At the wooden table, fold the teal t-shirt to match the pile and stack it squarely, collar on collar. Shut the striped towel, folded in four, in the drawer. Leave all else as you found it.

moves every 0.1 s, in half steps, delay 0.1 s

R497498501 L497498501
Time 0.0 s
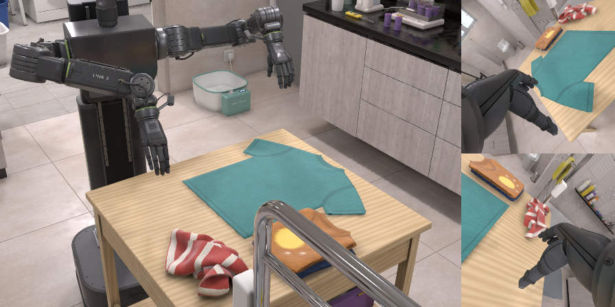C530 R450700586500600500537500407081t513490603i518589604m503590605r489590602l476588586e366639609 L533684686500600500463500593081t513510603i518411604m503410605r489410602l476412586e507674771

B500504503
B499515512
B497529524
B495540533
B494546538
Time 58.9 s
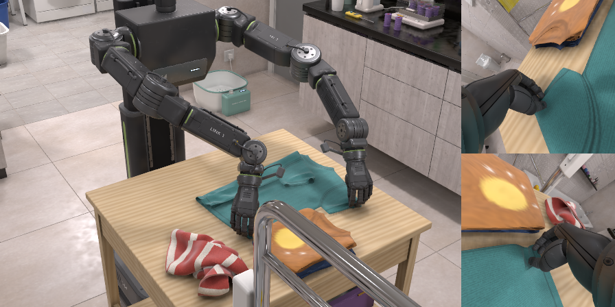C530 R509735557500600503480503402017t513524604i517553605m503554604r490556602l477557592e447658599 L581735588499600503486497599005t513469604i518452605m503452605r490457602l477455592e554665675

R497504494t500493500i500510501m500508502r500502500l500503500
R497504494t500489500i500515500m500514501r500507500l500507500
R496506495t500493500i500513500m500512501
Rt500498500i501511500m500511501
R496506498500500500500t500502500
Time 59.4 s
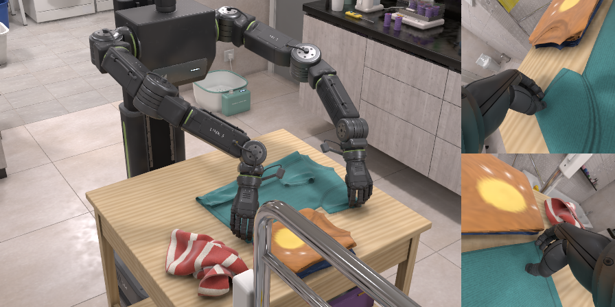C530 R509735556500600503479503402042t513512604i517567605m503565604r490563602l477565592e447659599 L581735588499600503486497599005t513469604i518452605m503452605r490457602l477455592e554665674

R496506500496500500500t500508500i500499501m500501501r500497500l500498500
R497506501491500500500t501514498i500493500m500496500r500497500
R497506501487500502500t501519496i500489499m500494500
R498504504487500502500i500489499m500495500r500499500l500498500
Rt500507499i500494499m500496500r500497500l500497500 Li499500501
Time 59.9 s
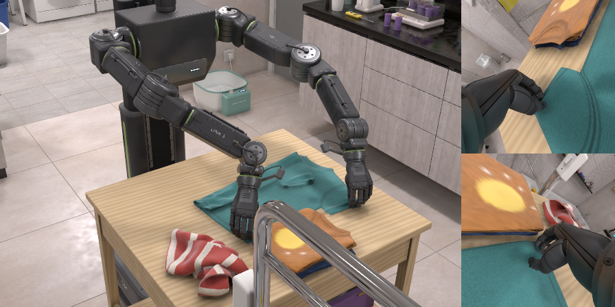C530 R509735555500600498479498402022t514528602i518561605m503563604r490561602l477563592e448659599 L581735588499600503486497599005t513469604i518452605m503452605r490457602l477455592e554665674

R498502504t500499501i500498500m500497500r500496500l500496500
Rt499496502r500495500l500495500
Rt499495502i500501501 Lt500499500m500501501r500501500l500501500
Rt499494502m500499501
Rr500499500l500499500
Rr500499500l500499500 Lt500499500i501500500m500501500r500501500l500501499
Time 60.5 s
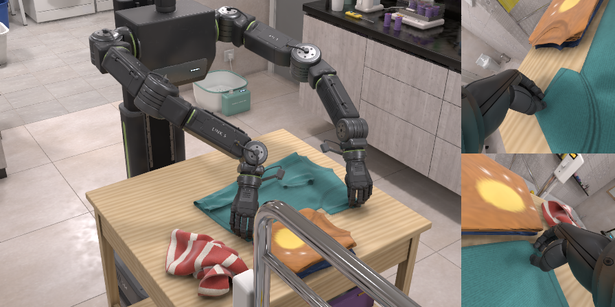C530 R509735555499600495479495402017t513530602i518558605m503559605r490555602l476557592e448659600 L581735588499600503486497599004t513469605i517453605m503453605r490458602l477456592e554665675

Rt500495501m500499500r500498500l500498500 Li500501500
Lr500501500
R498504504 Lt500499500
R499504506t500495501 Lr500501500l500501500
Rt499494501i500501500m500500501r500502500l500502500 Lm500501500
R500504509t499492502m500501501r500505500l500505500
R500504509t499491502i500501500r500506500l500506500 Lt500499500
R500504509t500494502i500499500m500499500r500503500l501503500
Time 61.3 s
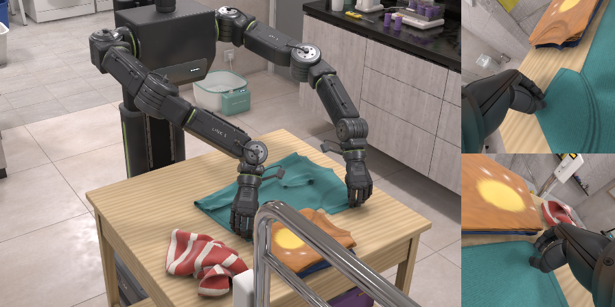C530 R509735556499600495479495402020t513526603i518559605m503559605r490556602l476557592e448659600 L581735588499600503486497599002t513468605i517454605m503454605r490459602l477458591e554665675

R500504509t500493502 Li500501500
Rt500496501i500498500m500497500r500498500l500498500 Lt500498500m500501500r500501500
R500506509t500500501m500499500r500495500l500495500
Rt501507498i500495499m500498499r500495500 Ll500501500
R500506509t501513496i500492498m500496498l500496499 Lt500498499i500502499r500501500
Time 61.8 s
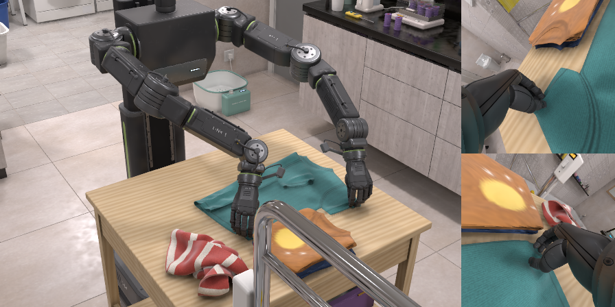C530 R509735557499600495479495402019t513526603i518558605m504557605r490557602l477558592e448658600 L581735588499600503486497599001t513468605i517454606m503454605r490460602l477458591e554665675

R499504506t501513496i500492498m500495499r500498500 Lm500502499
Rr500498500e507496504 Lm500502500
Ri500497499m500497500r500498500l500498500
Rt500501500i500498500r500497500
R498502504l500497500
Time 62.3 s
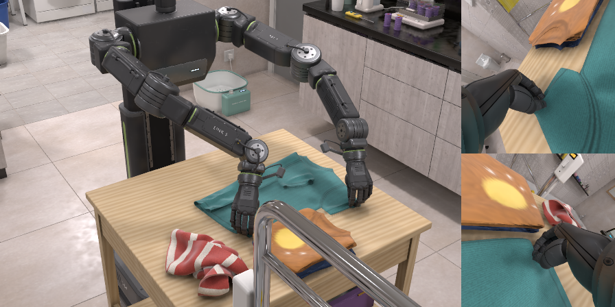C530 R509736558499600495479495402000t514539600i518550603m504552603r490552602l477554591e449658600 L581735587499600503486497599000t513468605i517455605m503456605r490461602l477459591e554665675

Rt500502500i500497500m500498501r500498500
Rt500501500r500498500
Rt500500501l500499500
R499502502t500498501i500499500r500498500l500498500
Rt500496502i500501501m500500501r500498500
Rt499495502l500498500
Rt499495502i500502501m500501501
Rr500499500
Rt499496502l500499500
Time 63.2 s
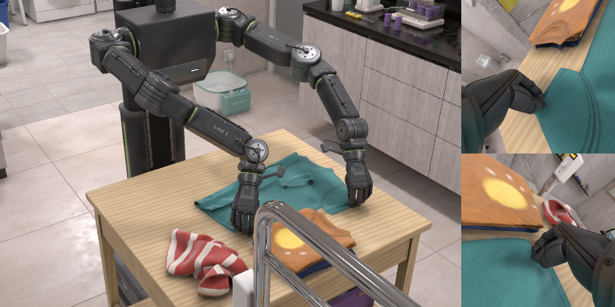C530 R509735558499600495479495402002t513535603i518550605m504550604r490547602l476548591e449657600 L581735588500600503486497599000t513468605i517454605m503456605r490461602l477459591e554665675

hold
Rr500499500
Rm500500501l500499500
Rr500499500
hold
R499500502r500499500
R499494502
R499488502
R497482501
R497478501t500496500i500501500m500501500r500502500l500502501 Li500501500
R497476501t500496500r500505500l500504501
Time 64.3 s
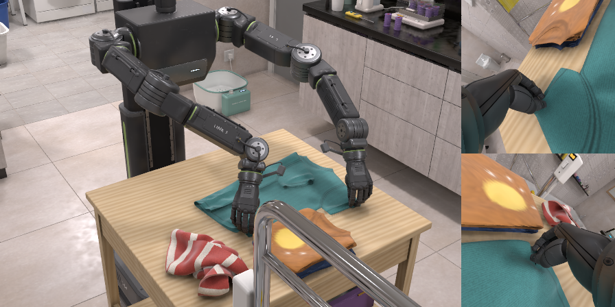C530 R510734558499600495479495402005t512532604i518550605m504550605r490545603l476547591e449656600 L581735587499600503486497599000t513468605i517455605m503456605r490461602l477459591e554665675

R497478501t500490500i500506500m500507500r500507499l500509500
R497480501t500496500i500502500m500502500r500506500l500506500
R497482501500498500500t500492500i500506500m500506500r500509500l500507500
R497484501t500497500i500502500m500502500r500505500l501504500
R495486502500496500500t500492500i500507500m500508500r500509500l501508500
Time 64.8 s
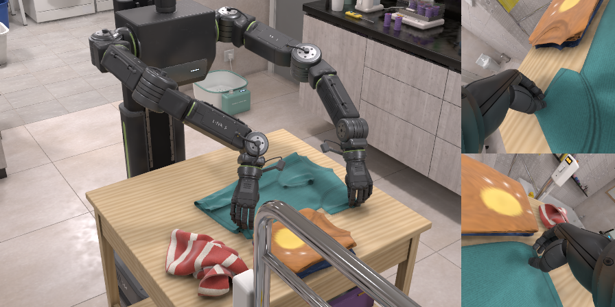C530 R509730558499600495480495402018t512524604i518555605m504554605r490554602l476556592e447653599 L581735588499600503486497599000t513468605i517455605m503456605r490461602l477459591e554665675

R495488502500496500500t500498500i500502500m500502500r500503500l500503500
R495490502500494500500t500493500i500507500m500507500r500507500l500507500
Rt500498500i500502500m500502500r500502500l500503500
R497496501500496500500t500493500i500507500m500507500r500507500l500507500
R496498503500496500500t500493500i500506500m500506500r500506500l500506500
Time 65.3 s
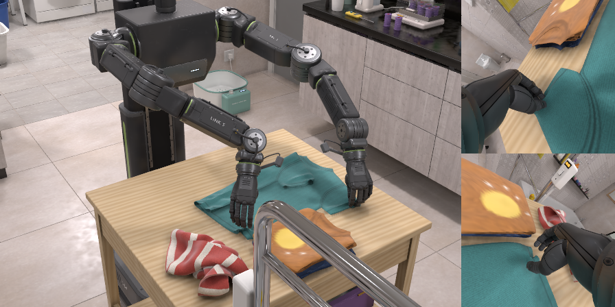C530 R509728558499600495482495402033t512517604i518562605m503562605r490563602l477564592e446651597 L581735588499600503486497599000t513468605i517455605m503456605r490461602l477459591e554665675

hold
R497498501
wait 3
Lt500492498i500504499m500501499
Lt501485495i500507497m500503498
Lt502478490i499511495m500505497
Lt503477489i499512495m500506497
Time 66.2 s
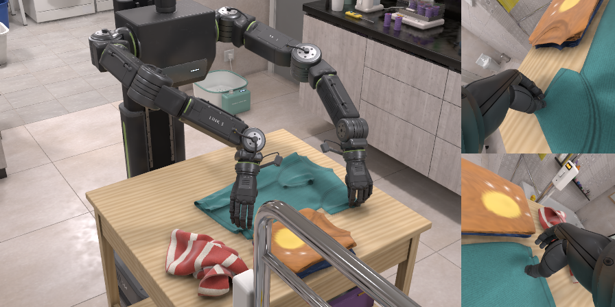C530 R508727558499600495484495401046t512510604i518568605m503568605r490569602l477570592e445651597 L581735588499600503486497599000t513467605i518455605m503456605r490461602l477459591e554665675

L496502503
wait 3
R497498501500496500500 L495492506498498499500
R499498502500494500500 L492482511496494498500e518472516
R499496502500490500500 L489470517496492498500m501504498e525458525
R500494504500488500500 L486460522494488499500t502479490e529444527
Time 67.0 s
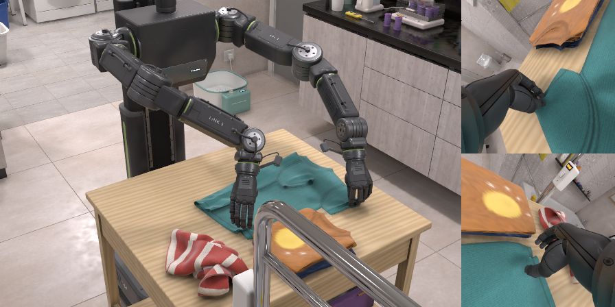C530 R509727558499600495486495401046t512510604i518568605m503568605r490569602l477570592e445651597 L581734588500600502485498599000t513465604i518454606m503457604r490461602l477459591e555663676

R500492504500484500500 L482454526494486499500e528440533
R500492504500482500500 L478450529492484498500e527438539
R502492505500480500500 L475448534492480498500e527442543
R503492504500478500500 L471448539491476500500e526450545
R503492504500476500500e477508488 L464448542491474500500e526462554
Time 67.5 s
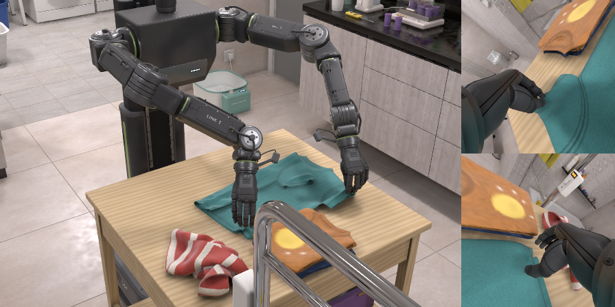C530 R509726559500600495496495400046t512510604i518568605m503568605r490569602l477570592e443649596 L578726592502600497475503597000t513465604i518454606m503457604r490461602l477459591e562651683

R503492504500474500500e472516485 L461448545489472499500e525474556
R502492505500474500500 L458450546488470496500
R502490505501474498500e473512488 L458454546488470496500
R502492505501476498500 L459462544489470494500
R503492504499476497500 L459468544489470494500
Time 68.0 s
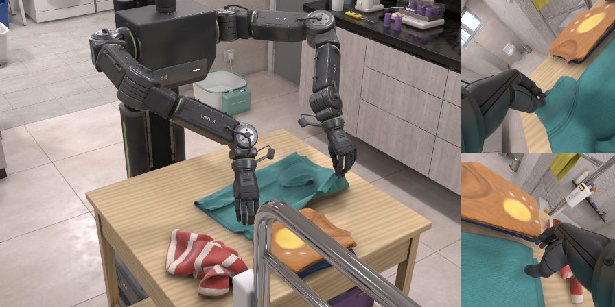C530 R510725559500600495513495401046t512510604i518568605m503568605r490569602l477570592e438650593 L572716601505599491458510590000t513465604i518454606m503457604r490461602l477459591e567645695

R501492503498478499500 L462474543489472494500
R501492503500478500500 L463478540489474494500
R501492503500480500500 L465482536492478494500
R501494503500482500500 L469486533492480494500e503500508
R501494503500486500500 L473490529494484495500
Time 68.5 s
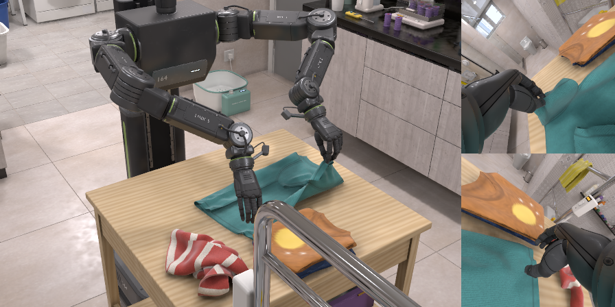C530 R511724560501600495529495404046t512510604i518568605m503568605r490569602l477570592e434650592 L564711609511598485442518580000t513464604i518454606m503457605r490461602l477459591e569646702

R501496503500490500500 L477492522496486495500
L485496515
R499498502501496498500
hold
hold
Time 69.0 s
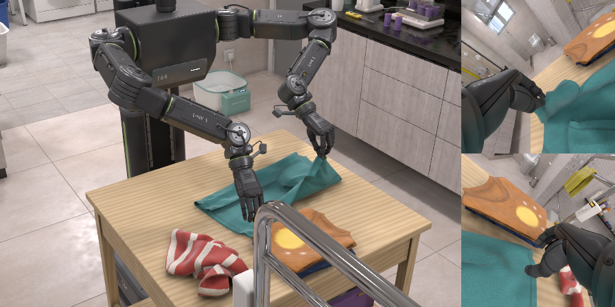C530 R512723560501600495535495406046t512510604i518568605m503568605r490569602l477570592e433649591 L561710612515597483436523574000t513464604i518454606m503457605r490461602l477459591e569646703

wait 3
L497500501
hold
hold
L497500501
hold
R498498504500498500500
R503496506504496502500 L496500503498500499500
R507496508507492504500 L495500506
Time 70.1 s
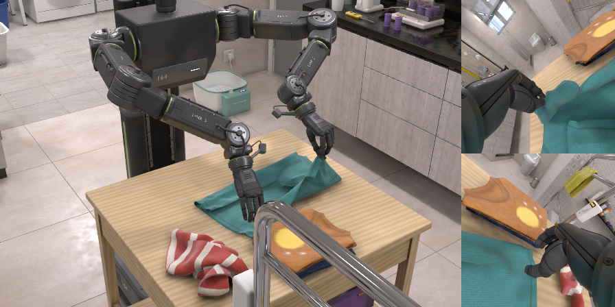C530 R512723560502600495536495407046t512510604i518568605m503568605r490569602l477570592e433649591 L561710613515597483436522574000t513464604i518454606m503457605r490461602l477459591e569646703

R512494511511488506500 L491500509496498498500
R518492514513486505500 L490498511496498495500
R520492517515482506500 L489500512496498495500
R524492519517480507500 L487500511496498495500
R525492522518478509500 L486500513496498495500
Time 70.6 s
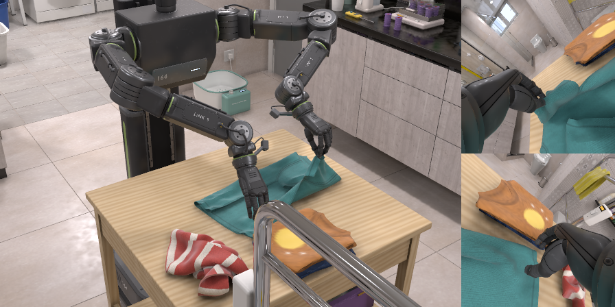C530 R514722562499600503543503410046t512510604i518568605m503568605r490569602l477570592e434649592 L560710614517597481436525573000t513464604i518454606m503457605r490461602l477459591e569647703

R526492523518478509500t500501500 L485500515496498495500
R528490524518476509500 L485500515494498495500
R527490521517478511500 L485502515494498495500
R527490521517478511500 L485502515
R526492520517480511500i500499500m500499500r500499500 L486500513496498495500
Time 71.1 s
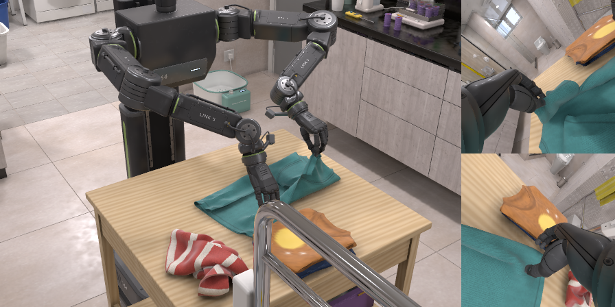C530 R520721567490599514556517419045t512511604i518568605m503568605r490569602l477570592e439650594 L557711616520595478436530571000t513464604i518454606m503457605r490461602l477459591e569648704

R524494519515482510500 L487500511
R518494516511484508500 L490500511496498495500
R513494514510486507500 L491500509
R510496512506490505500
L494500503498500499500
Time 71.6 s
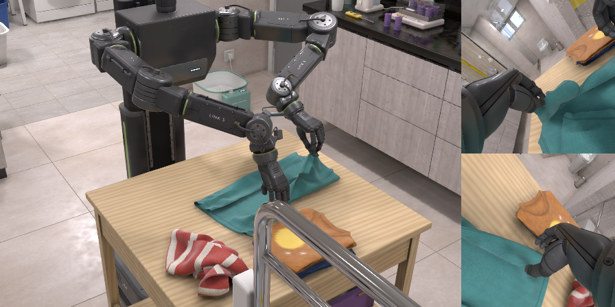C530 R525720570481596522563529428044t512511604i518567605m503568605r490568602l477570592e446653598 L556711618523594476436533569000t512464604i518454606m503457605r490461602l477459591e569650705

R500498504
hold
L497498501
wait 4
R496498500
hold
hold
R495498502
hold
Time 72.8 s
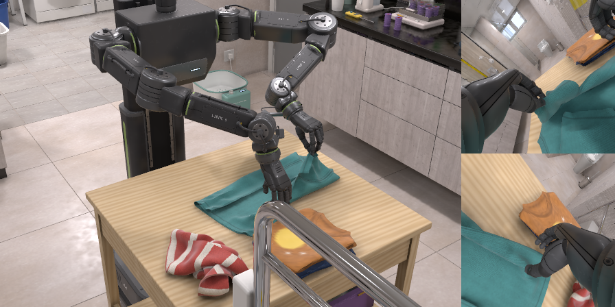C530 R525719571479595523565531430044t512511604i518567605m503568605r490568602l477570592e448653599 L555711619523594475436534569000t512464604i518454606m503457605r490461602l477459591e569650705

hold
hold
R500498504500498500500
R503500508500494500500
R508504511500492500500
R509506514500492500500
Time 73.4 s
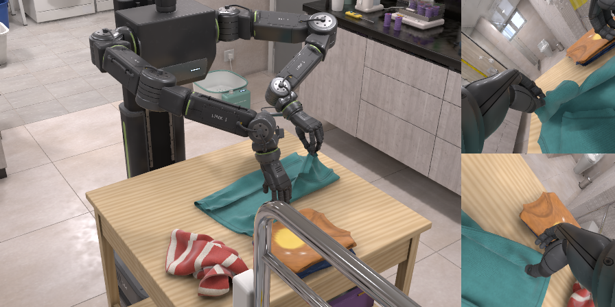C530 R525719572479595522565531431044t512511604i518567605m503568605r490568602l477570592e448654599 L555711619523594475436534569000t512464604i518454606m503457605r490461602l477459591e569650705

R512506515500490500500
R511508517500490500500
R511510517500490500500
R511512517500490500500
R511514517500490500500
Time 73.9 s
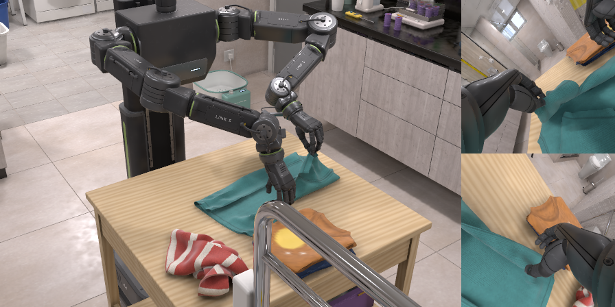C530 R528721574477595521570531435044t512511604i518567605m503568605r490568602l477570592e451655601 L555711619523594475436534569000t512464604i518454606m503457605r490461602l477459591e569650705

R510516516500490500500
R506518514
R504520514501494498500
R499524511
R497530510
